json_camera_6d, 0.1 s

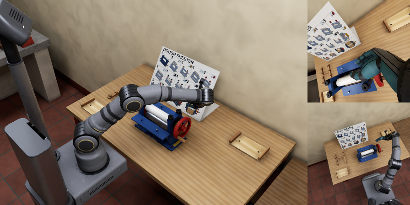R 157 -8 1495, -68 -12 72, 60 47 65, 29, tips 12 19 104, 18 60 105, 4 60 105. Base. Camera 2015, -3 -77 -64
{"arm": {"position": [0.157, -0.008, 1.495], "rotation": [0.418, -0.875, 0.242, 0.603, 0.467, 0.646], "gripper": 0.029, "thumb": [0.012, 0.019, 0.104], "index": [0.018, 0.060, 0.105], "middle": [0.004, 0.060, 0.105]}, "base": [0.000, 0.000, 0.000]}

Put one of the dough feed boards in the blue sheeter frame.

{"arm": {"position": [0.106, -0.065, 1.520], "rotation": [0.440, -0.811, 0.386, 0.663, 0.583, 0.469], "gripper": 0.028, "thumb": [0.012, 0.019, 0.104], "index": [0.018, 0.060, 0.105], "middle": [0.004, 0.060, 0.105]}, "base": [0.000, 0.000, 0.000]}
